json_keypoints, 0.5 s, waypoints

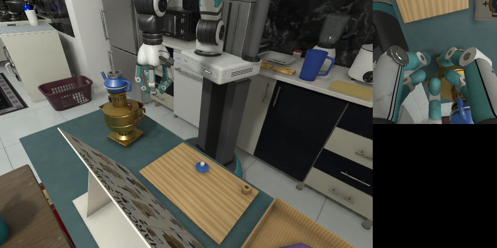R 488 240 1052, 0 0 -100, 59 -80 1, 30, tips 0 -23 146, 21 -7 146, 13 18 146, -13 18 146, -21 -7 146. Base. Camera 756 805 1341, -48 -67 -57, -83 56 3
{"arm": {"points": [487.4, 240.4, 1171.6, 473.2, 259.8, 1051.5, 502.7, 219.9, 1051.8], "thumb": [0.0, -23.1, 146.2], "index": [21.4, -6.7, 145.7], "middle": [13.4, 18.4, 145.5], "ring": [-13.3, 18.2, 145.6], "little": [-21.1, -6.8, 145.8]}, "base": [0.0, 0.0, 0.000]}

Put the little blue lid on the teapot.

{"arm": {"points": [419.6, 375.8, 1045.9, 405.7, 396.7, 925.9, 434.1, 355.4, 925.9], "thumb": [0.0, -23.4, 147.0], "index": [22.2, -7.1, 146.5], "middle": [14.0, 19.1, 146.3], "ring": [-13.8, 18.9, 146.4], "little": [-21.7, -6.9, 146.6]}, "base": [0.1, 0.3, 0.000]}
